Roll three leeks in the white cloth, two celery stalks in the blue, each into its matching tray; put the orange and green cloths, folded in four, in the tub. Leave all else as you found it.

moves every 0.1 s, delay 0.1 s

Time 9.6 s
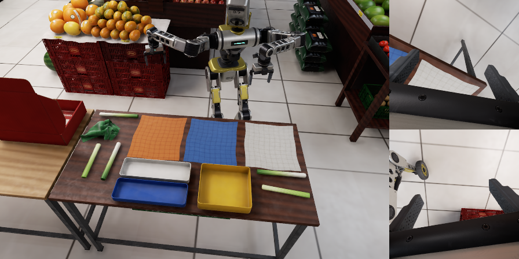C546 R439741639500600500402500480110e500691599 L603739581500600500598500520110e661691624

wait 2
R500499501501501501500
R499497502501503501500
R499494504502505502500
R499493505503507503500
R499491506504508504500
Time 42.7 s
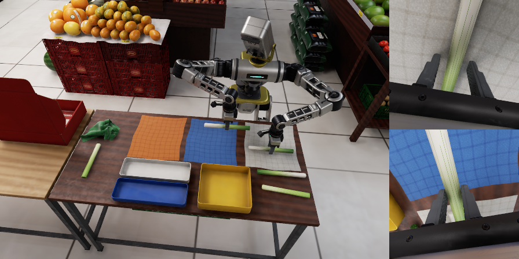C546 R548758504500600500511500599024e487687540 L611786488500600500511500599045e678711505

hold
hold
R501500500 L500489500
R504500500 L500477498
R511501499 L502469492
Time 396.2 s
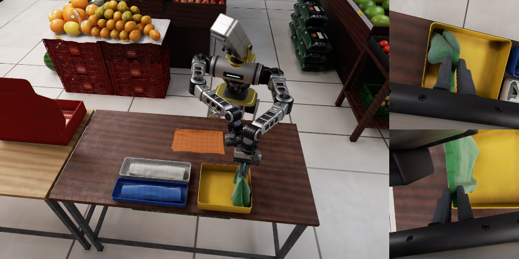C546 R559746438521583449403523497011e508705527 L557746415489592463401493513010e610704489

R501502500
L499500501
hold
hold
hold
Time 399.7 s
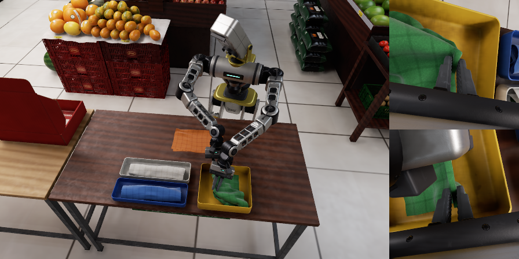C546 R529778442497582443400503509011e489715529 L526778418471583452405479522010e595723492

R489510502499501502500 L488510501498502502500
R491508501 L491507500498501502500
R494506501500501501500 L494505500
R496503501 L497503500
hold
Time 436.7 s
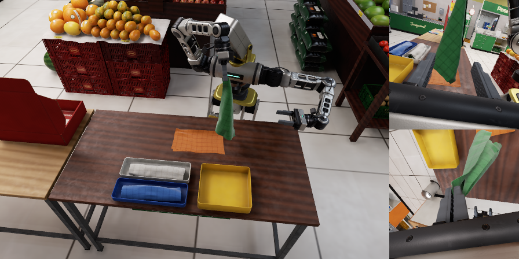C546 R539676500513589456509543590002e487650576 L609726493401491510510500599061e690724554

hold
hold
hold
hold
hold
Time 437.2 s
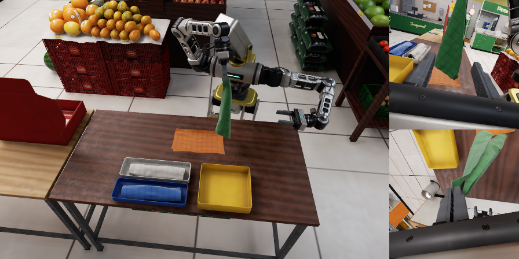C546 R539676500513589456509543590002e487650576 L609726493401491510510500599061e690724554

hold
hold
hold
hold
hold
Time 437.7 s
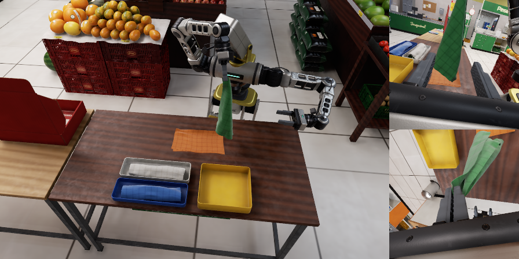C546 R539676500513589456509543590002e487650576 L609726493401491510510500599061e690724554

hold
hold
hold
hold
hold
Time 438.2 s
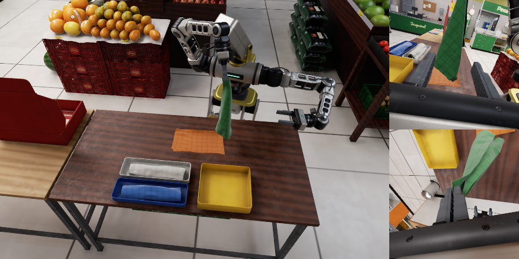C546 R539676500513589456509543590002e487650576 L609726493401491510510500599061e690724554

hold
hold
hold
hold
hold
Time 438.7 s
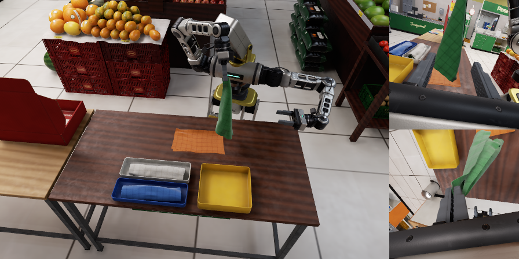C546 R539676500513589456509543590002e487650576 L609726493401491510510500599061e690724554

hold
hold
hold
hold
hold
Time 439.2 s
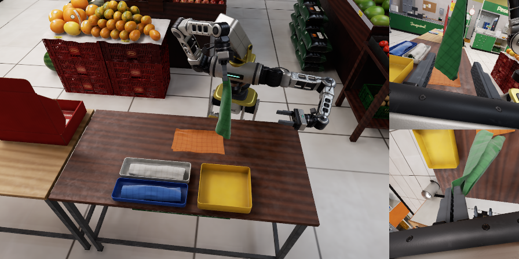C546 R539676500513589456509543590002e487650576 L609726493401491510510500599061e690724554

hold
hold
hold
hold
hold
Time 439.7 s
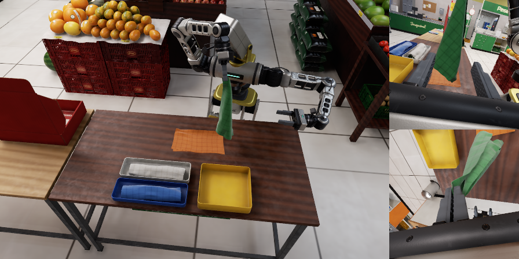C546 R539676500513589456509543590002e487650576 L609726493401491510510500599061e690724554

hold
hold
hold
hold
hold
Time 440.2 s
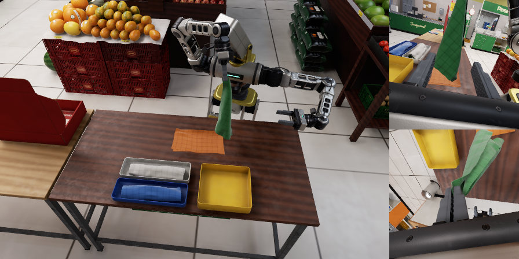C546 R539676500513589456509543590002e487650576 L609726493401491510510500599061e690724554

hold
hold
hold
hold
hold
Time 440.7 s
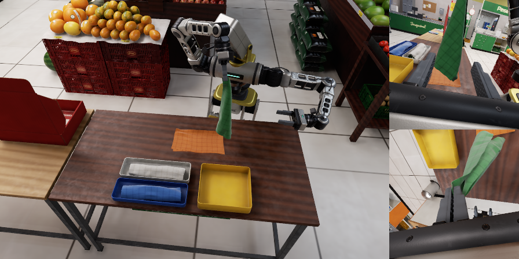C546 R539676500513589456509543590002e487650576 L609726493401491510510500599061e690724554

hold
hold
hold
hold
hold
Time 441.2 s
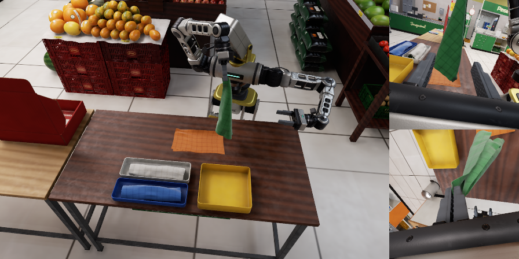C546 R539676500513589456509543590002e487650576 L609726493401491510510500599061e690724554

hold
hold
hold
hold
hold
hold
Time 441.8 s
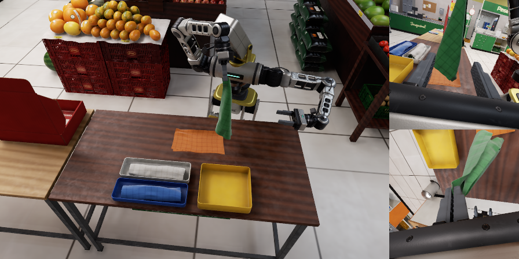C546 R539676500513589456509543590002e487650576 L609726493401491510510500599061e690724554

hold
hold
hold
hold
hold
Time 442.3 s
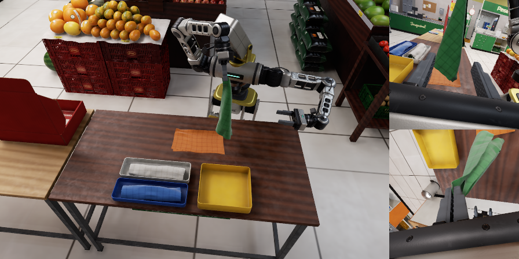C546 R539676500513589456509543590002e487650576 L609726493401491510510500599061e690724554

hold
hold
hold
hold
hold
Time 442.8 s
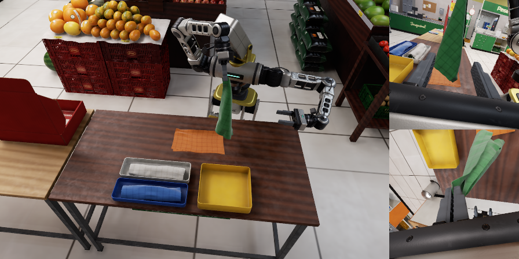C546 R539676500513589456509543590002e487650576 L609726493401491510510500599061e690724554

hold
hold
hold
hold
hold
hold
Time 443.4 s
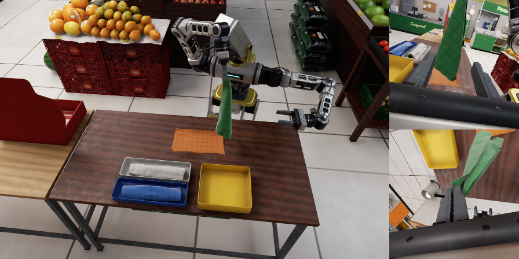C546 R539676500513589456509543590002e487650576 L609726493401491510510500599061e690724554

hold
hold
R500500499500503498500 L498500500
R499500499501507497500 L495500501
R499500499502509496500e501501497 L492500501500501499500
R499501499503511495500e499503494 L491501500500500499497
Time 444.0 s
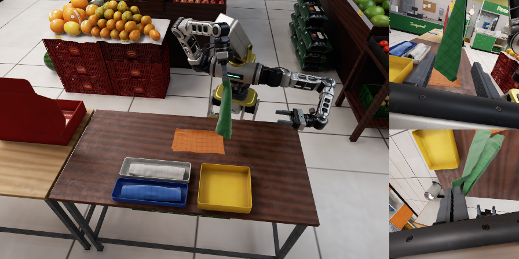C546 R539676499513589456516542589002e488650576 L607726493401491510510500599061e690724553

R499501498503512495500 L491501499
R499501499503512494500 L491500500500500500500
R499500499503512494500 L491500501
R499501498503512495500 L491500501
R499501498503512495500 L491500500
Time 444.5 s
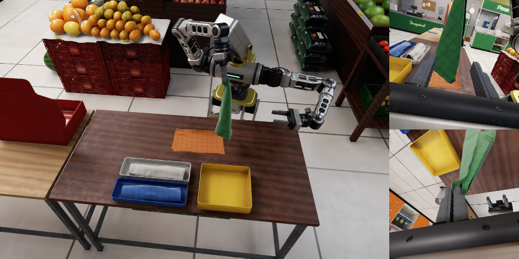C546 R538677499512590459540534585002e488651574 L602726493401492511511500599058e690723551

R499501499503512494500 L491500500500500499500
R499501499503512494500 L491500500
R499501499503512495500 L491500500500500500497
R499501499503512495500 L492501500500500500500
R499500499503512494500 L491500501
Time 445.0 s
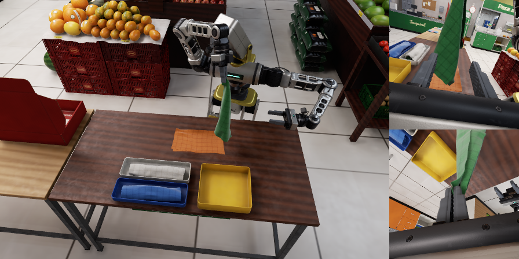C546 R538677498513591461564522574002e490650574 L597726493401493511511500599055e690722548

R499500498503512494500 L491500500
R499501498503512495500 L491500500
R499501498503512495500 L491500500500500499500
R499501499503512495500 L491500500
R499501499503512494500 L491500500
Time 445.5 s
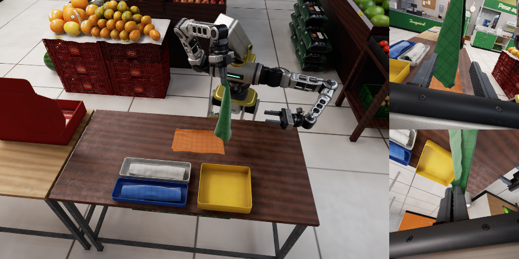C546 R537678497513592463579512560002e491650573 L592726493401494511511500599055e689721545

R499501499503512494500 L491500500500500500497
R499500499503512495500 L491500501
R499500499503512495500 L491500500
R499501498503512494500 L491500500500500499500
R499501498503512494500e497502497 L491500500
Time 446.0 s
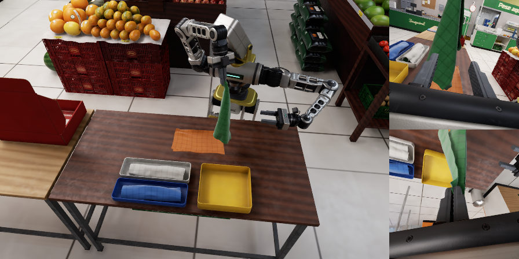C546 R537678496515593466593499538002e492650573 L587726493401495511511500599052e688720541

R499501499503512495500 L491500501
R499501499503511495500 L492501500
R499501499502510495500 L492500500
R499501498502510496500 L493500500
R499500499502508497500 L495500500
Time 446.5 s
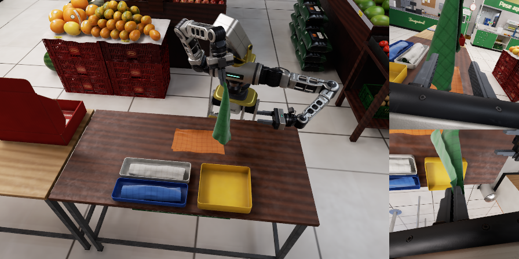C546 R536679495517593467597489519002e491650572 L582726493401495511511500599052e687719538

R500500500501505497500e497503497 L496500500
R500500500
hold
hold
hold
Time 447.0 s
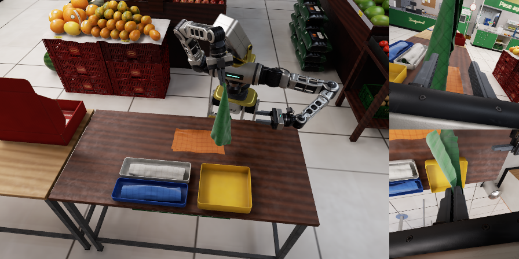C546 R536679495518593467598486513002e491651572 L581726493401495511511500599052e687719537

hold
hold
hold
hold
hold
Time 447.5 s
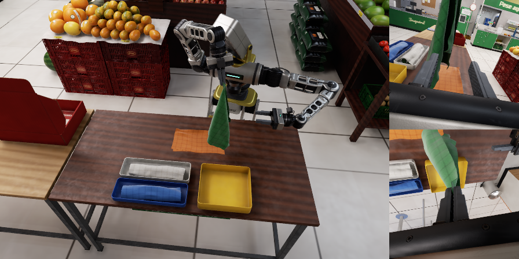C546 R536679495518593467598486513002e491651572 L581727493401495511511500599052e687719537

hold
hold
hold
hold
hold
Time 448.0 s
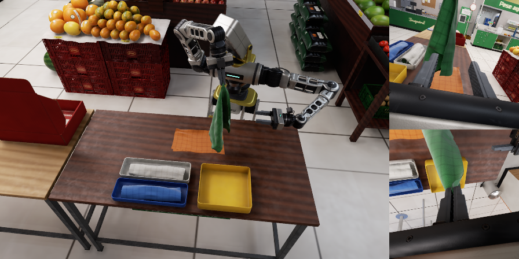C546 R536679495518593467598486513002e491651572 L581727493401495511511500599052e687719537

hold
hold
hold
hold
hold
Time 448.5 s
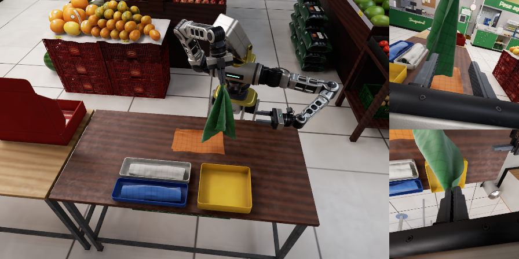C546 R536679495518593467598486513002e491651572 L581727493401495511511500599052e687719537

hold
hold
hold
hold
hold
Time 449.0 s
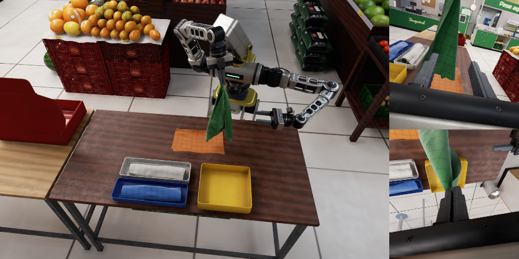C546 R536679495518593467598486513002e491651572 L581727493401495511511500599052e687719537

hold
hold
hold
hold
hold
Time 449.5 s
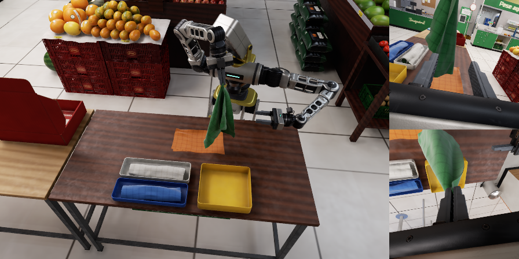C546 R536679495518593467598486513002e491651572 L581727493401495511511500599052e687719537

hold
hold
hold
hold
hold
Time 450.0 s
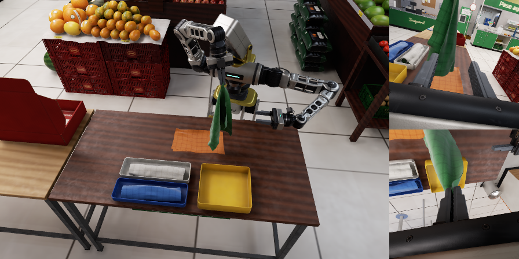C546 R536679495518593467598486513002e491651572 L581727493401495511511500599052e687719537

hold
hold
hold
hold
hold
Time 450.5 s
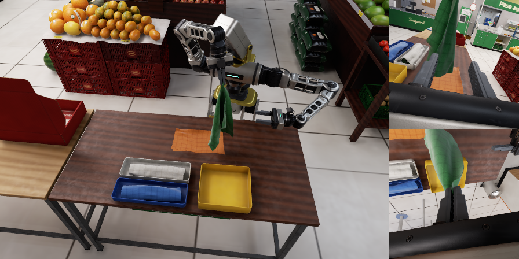C546 R536679495518593467598486513002e491651572 L581727493401495511511500599052e687719537

hold
hold
hold
hold
hold
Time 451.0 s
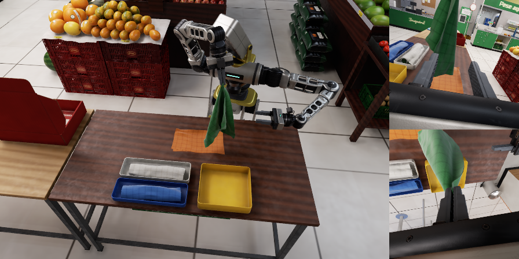C546 R536679495518593467598486513002e491651572 L581727493401495511511500599052e687719537

hold
hold
hold
hold
hold
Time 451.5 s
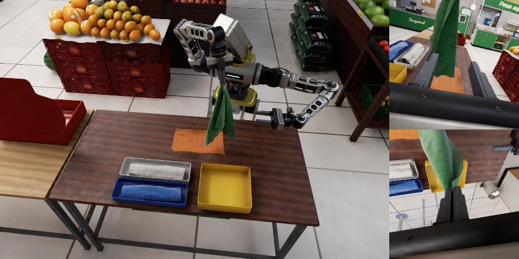C546 R536679495518593467598486513002e491651572 L581727493401495511511500599052e687719537

hold
hold
hold
hold
hold
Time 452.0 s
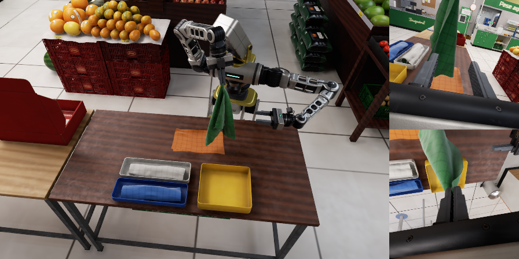C546 R536679495518593467598486513002e491651572 L581727493401495511511500599052e687719537

hold
hold
hold
hold
hold
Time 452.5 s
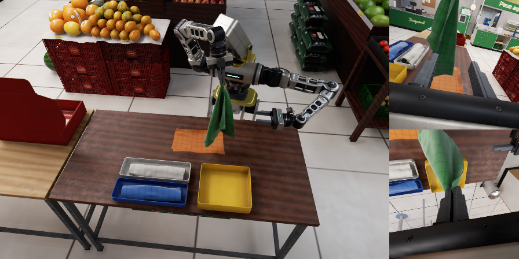C546 R536679495518593467598486513002e491651572 L581727493401495511511500599052e687719537

hold
hold
hold
hold
hold
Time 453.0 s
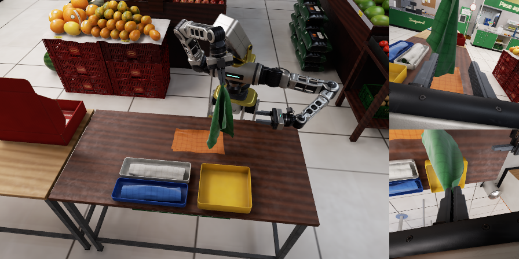C546 R536679495518593467598486513002e491651572 L581727493401495511511500599052e687719537

hold
hold
hold
hold
hold
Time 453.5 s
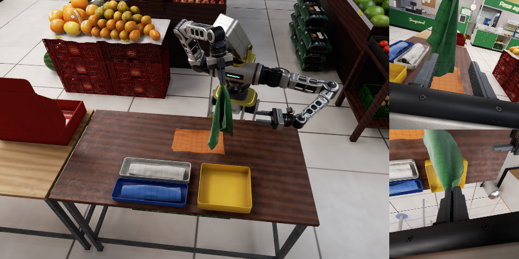C546 R536679495518593467598486513002e491651572 L581727493401495511511500599052e687719537

hold
hold
hold
hold
hold
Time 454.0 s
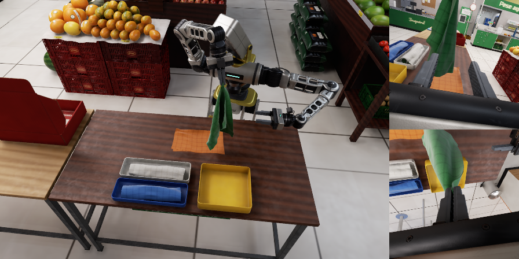C546 R536679495518593467598486513002e491651572 L581727493401495511511500599052e687719537

hold
hold
hold
hold
hold
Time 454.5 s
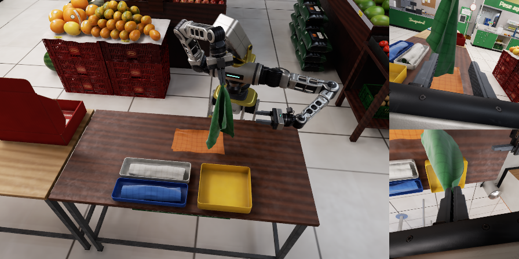C546 R536679495518593467598486513002e491651572 L581727493401495511511500599052e687719537

hold
hold
hold
hold
hold
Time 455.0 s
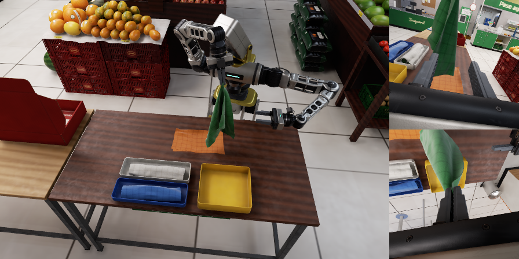C546 R536679495518593467598486513002e491651572 L581727493401495511511500599052e687719537

hold
hold
hold
hold
hold
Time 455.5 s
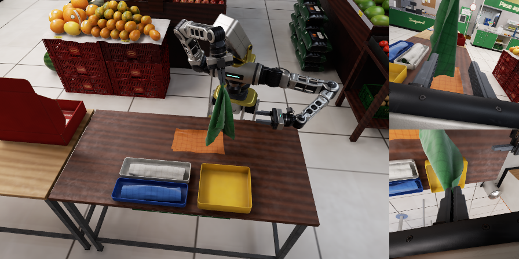C546 R536679495518593467598486513002e491651572 L581727493401495511511500599052e687719537

hold
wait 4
R500499501500498500500 L501501500500502499500
R501499503500496501500 L502503499500503499500
R502498504500494501500 L503505498500504500500
R502498504499493500500 L504505498500505500500
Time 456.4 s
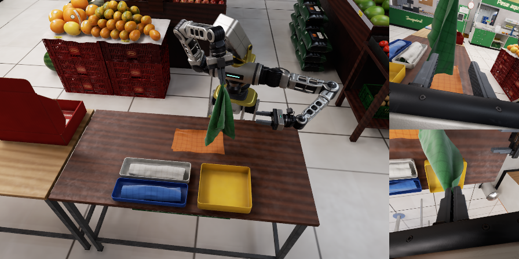C546 R536679496518593468598487517002e490651572 L582727493401496514514500599052e687718536

R502498505499492500500 L504506498499506499500
R502498505499492501500 L504506498499506499500
R502498505499492501500 L504506498500506500500
R502498505499491501500 L504506498500506500500
R502498505499491500500 L504506498500506499500
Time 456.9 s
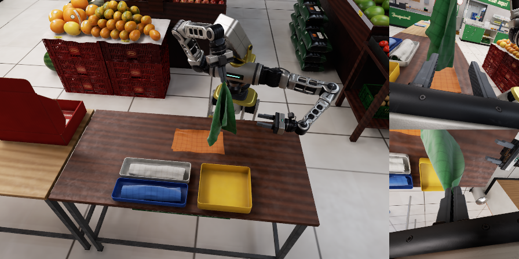C546 R538677499523592469593489534002e488652572 L584731492404496526526501597052e684717530

R502498505500492500500 L504505498500506499500
R502498505500492501500 L504506498500506499500
R502498505499492501500 L504506498500506499500
R502498505499492501500 L504506498500506499500
R502498505499492500500 L504505498499505500500
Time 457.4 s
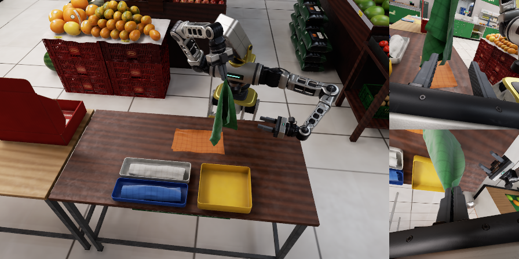C546 R539676502526592471588490547002e486653572 L586734491407498536536500593052e682716526

R502498505499492500500 L504505498499505500500e492495490
R503498505499491501500 L503506498500506499500
R503498505499491501500 L503506498500506499500
R502498505499492501500 L504506498500506499500
R502497505499492500500 L504505498500506500500
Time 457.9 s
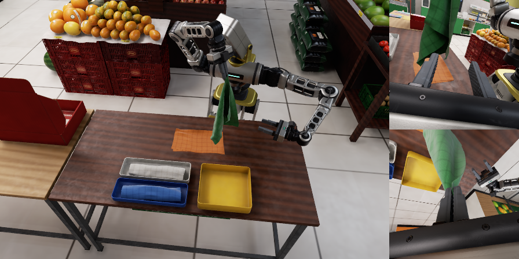C546 R540675504529592474579492560002e484653571 L588737490411499546546500589052e678714520

R502497505499492500500 L504505498500506500500
R501498505499493501500 L504505498500505499500
R502499504499493501500 L503505498499504499500
R502499503500495500500 L502504499499503500500
R501499502500497500500 L501503499500503500500e498504497
